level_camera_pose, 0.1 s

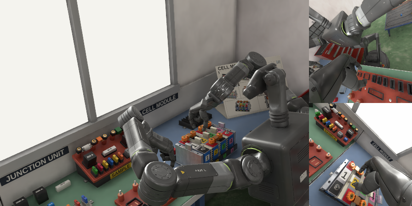R 135 696 1243, 0 100 0, -76 0 66, 20, tips 15 22 124, 15 71 125, 6 43 74, -10 40 66, -22 39 60. L -23 720 1009, 1 100 0, -100 1 10, 20, tips 15 -22 124, 15 -71 126, 7 -43 74, -10 -40 66, -22 -39 59. Base. Camera 1724, -3 41 91, 100 8 0
R534674561500600500424500566020t500500500i500500500m500500500r500500500l500500500 L494680502501600500400501510020t500500500i500500500m500500500r500500500l500500500 B500500500

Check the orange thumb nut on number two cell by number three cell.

R538675559500600500415500552020 L494680502500600500400500510020l501500499
